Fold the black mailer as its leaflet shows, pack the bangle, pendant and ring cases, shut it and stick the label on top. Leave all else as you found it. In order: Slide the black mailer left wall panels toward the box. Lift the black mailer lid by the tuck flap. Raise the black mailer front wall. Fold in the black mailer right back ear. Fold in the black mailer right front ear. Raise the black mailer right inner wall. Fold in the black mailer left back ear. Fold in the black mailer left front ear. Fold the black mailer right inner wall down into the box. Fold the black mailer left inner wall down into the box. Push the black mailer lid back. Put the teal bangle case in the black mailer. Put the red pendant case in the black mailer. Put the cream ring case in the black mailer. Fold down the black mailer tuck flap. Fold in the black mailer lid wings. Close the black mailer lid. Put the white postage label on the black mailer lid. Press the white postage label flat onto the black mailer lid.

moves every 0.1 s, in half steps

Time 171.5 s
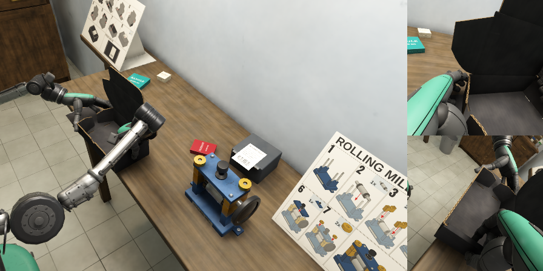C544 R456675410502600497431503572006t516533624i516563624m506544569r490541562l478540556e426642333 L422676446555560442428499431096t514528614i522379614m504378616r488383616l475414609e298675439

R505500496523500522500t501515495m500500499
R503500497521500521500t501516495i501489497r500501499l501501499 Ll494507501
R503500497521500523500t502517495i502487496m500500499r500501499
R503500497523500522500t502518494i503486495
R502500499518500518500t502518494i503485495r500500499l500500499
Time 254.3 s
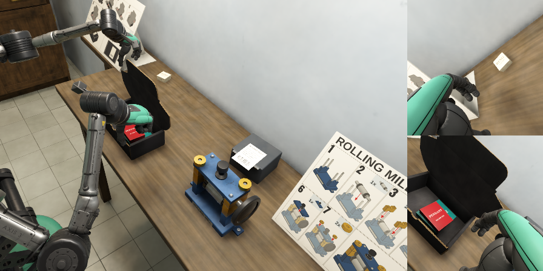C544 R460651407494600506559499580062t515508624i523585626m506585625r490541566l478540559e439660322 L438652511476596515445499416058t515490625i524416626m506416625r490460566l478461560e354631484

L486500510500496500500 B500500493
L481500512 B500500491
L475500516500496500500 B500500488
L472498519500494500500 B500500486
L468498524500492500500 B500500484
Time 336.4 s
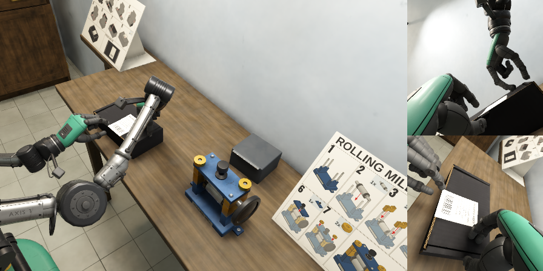C544 R467665429504600491455510589029t515525625i524569625m506569625r490540566l479539560e444644344 L433666428563547561467588467010t515472625i516436625m506456574r490460566l478461559e314691412

R500510500i500501500
hold
L502500499
Rm501503502
L505500503
L509502508
Ri500502501 L514502511
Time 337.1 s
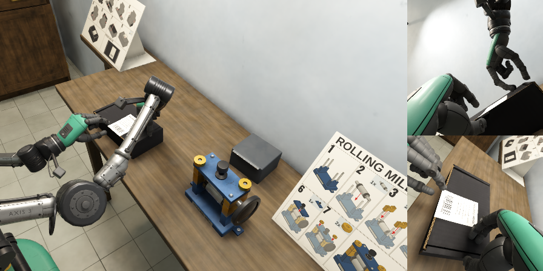C544 R467665429504600491455509589029t515525625i524568625m507568625r490540566l479539560e444644344 L434666428563547561466588467010t515472625i516436625m506456574r490460566l478461559e315691412

L516502512
Rm500504502 L514498512
L509496510
L506494507
L503492503
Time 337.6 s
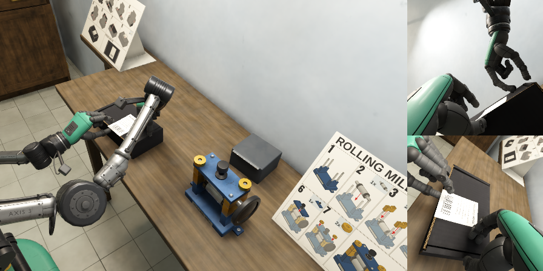C544 R467665429504600491455509589029t515525625i524568626m506568625r490540566l479539560e444644344 L436666430563547561466588467010t515472625i516436625m506456574r490460566l478461559e317690413

Rm500504502 L503490503
L503490503
Ri500502500 L504490505
L506490505
Rm500505502 L506490505
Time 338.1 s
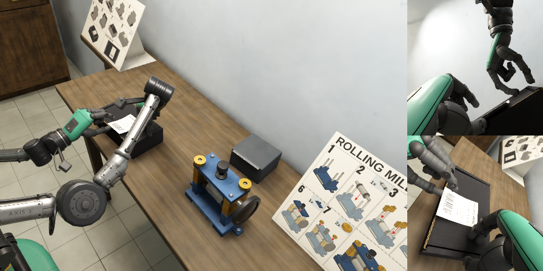C544 R467665429504600491455509589029t515525625i523569625m506568625r490540566l479539560e444644344 L437663431563547561466588467010t515472625i516436625m506456574r490460566l478461559e319690413

L506490507
L509492508
L509494510
L509496510
hold
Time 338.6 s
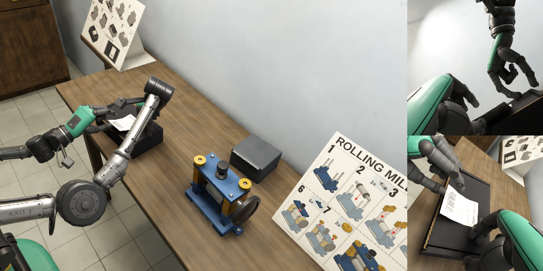C544 R467665429504600491455509589029t515525625i523569625m506568625r490540566l479539560e444644344 L439661433563547561466588467010t515472625i516436625m506456574r490460566l478461559e321689414

Rm501505502
Ri501501500
hold
Rm501506502
Ri500500501m500506502
hold
L499498498
hold
Ri500500499
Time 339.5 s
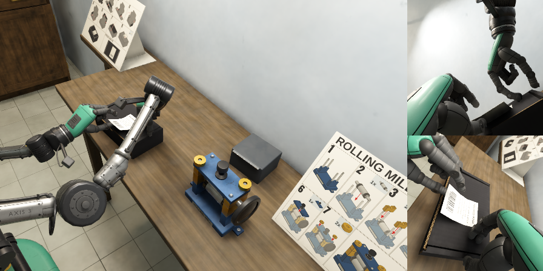C544 R467665429504600492455509589029t515525625i524569626m506569625r490540566l479539560e444644344 L439661433563547561466588467010t515472625i516436625m506456574r490460566l478461559e321689414

Rm500505501
hold
Lt500498500
Lt500495500i500503500
R502512499 Lt500495500
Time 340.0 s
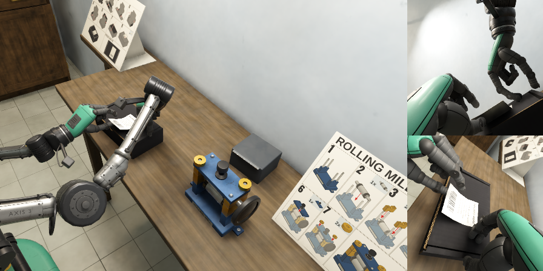C544 R467665429504600491455509589029t515525625i524569625m506569625r490540566l479539560e444644344 L439661433563547561466588467007t515469625i516437625m506456574r490460566l478461559e321689414

Lt500495500i500504500
Ri500499501m500505503 Lt500495500i500504500
L502502501t500495500i500504501
Lt500495500i501504500
Lt500495500i501505500
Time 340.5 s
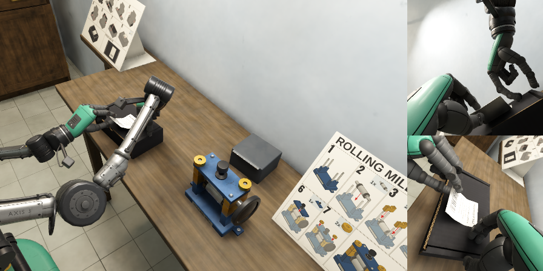C544 R467665429504600492455509589029t515525625i524568626m506569625r490540566l479539560e444644344 L439661433563547561466588467000t515461625i516443626m506456574r490460566l478461559e321689414

Lt500495500i501506500
Li500505500
Lt500496499i500503499
L502500501t500492497i501507497m500500498r500500498l500500499
L505496503t501488496i502510496m500500497r500500497l501500497
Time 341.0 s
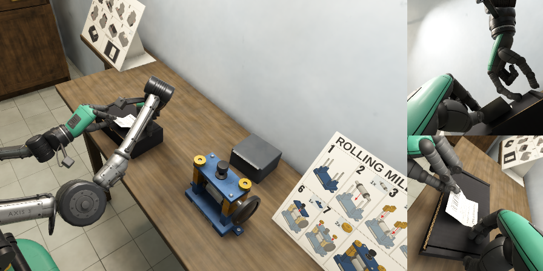C544 R467665429504600492455509589029t515525625i524568626m506568625r490540566l479539560e444644344 L439661433563547561466588467000t515460625i517448626m506456573r490460565l478461559e321689414

Ri500500499 L508492506t501487495i501508496m500500497e511496507
Rm501506502 L509490508i501506497m500500497r500500497l501499497e511492517
L508494506i501505497m500500497r500500497l501499497e510492518
L506496505t502488496i501506497m500500497e505494511
R501512498 Li501506497m500500497r500500497l500500498e503498503
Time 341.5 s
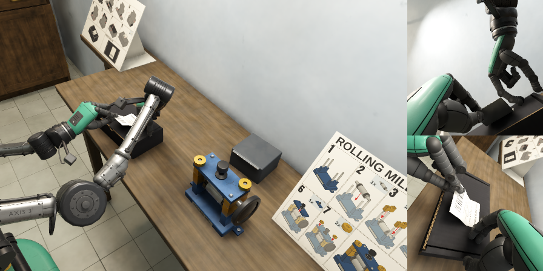C544 R467665430504600492455509589029t515525625i524568625m507568625r490540566l479539560e444644344 L440659434563547561466588467000t515459625i517449625m506456568r490460560l479460554e323688416

Li501506497m500500497l500500498
hold
Rm500506503 Li501505497m500500497r500499498l500499498
L502496501
L503492503
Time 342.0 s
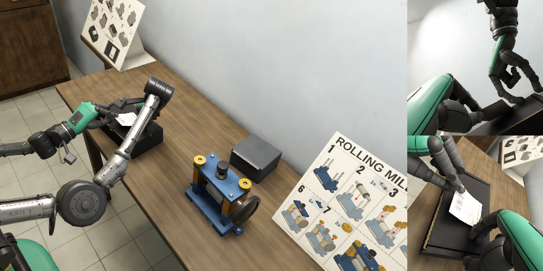C544 R467665429504600492455509589029t515525625i524568625m506569625r490540566l479539560e444644344 L440658434563547561466588467000t515459625i517449625m507456564r490459557l479459552e323687417

Rm500506503 L506490505i501505497m500499498r500499499l500499499
L506490505
L506490505
L506490505i501505497r499499499
L505490503e509494508
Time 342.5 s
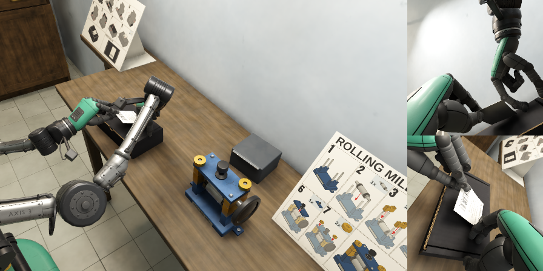C544 R467665429504600492455509589029t515525625i524568625m506569625r490540566l479539560e444644344 L441656435563547561466588467000t515459625i517449625m507455563r490458556l478458551e325687417

L505490503e509490516
L504490505e509488522
L504490505e508488521
L504490505e508490514
L506490505e509494508
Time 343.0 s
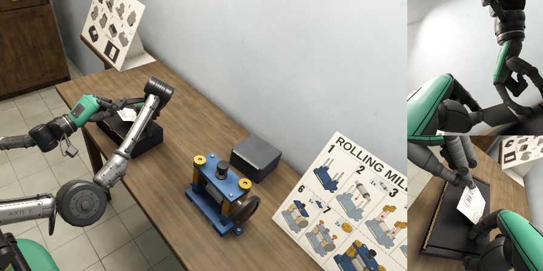C544 R467665429504600492455509589029t515525625i524568625m506569625r490540566l479539560e444644344 L442653436563547561466588467000t515459625i517449625m507455563r490458556l478458551e326684421

L506490505
L506490505
L506488505
L504490505
L503494503
